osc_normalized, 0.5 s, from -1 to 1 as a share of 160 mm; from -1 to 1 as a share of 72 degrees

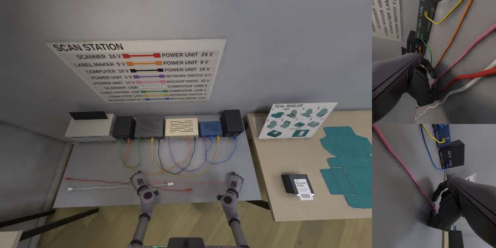R 212 -350 3, 6 -64 -77, 99 -6 13, 10, tips 15 29 108, 22 63 109, 5 43 74, -11 40 66, -27 37 59. L 219 339 5, -1 64 -77, -97 -18 -14, 4, tips 16 -33 108, 22 -61 109, 5 -44 74, -11 -40 66, -27 -38 59. Base. Head 0 66. Camera 219 0 934, 41 0 -91, 0 -100 0

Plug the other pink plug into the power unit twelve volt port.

[0.000, 0.000, 0.000, 0.000, 0.000, 0.000, 0.86, 0.005, 0.024, 0.002, 0.000, -0.024, -0.002, 0.000, 0.000, 0.000, 0.000, 0.000, 0.000, 0.000, 0.000, 0.000, -0.001, -0.009, -0.020, 0.000, 0.000, 0.000, 0.97, -0.001, -0.025, -0.002, 0.001, 0.020, 0.002, 0.000, 0.000, 0.000, 0.000, 0.000, 0.000, 0.000, 0.000, 0.000, 0.000, 0.000, 0.000, 0.000, 0.000]
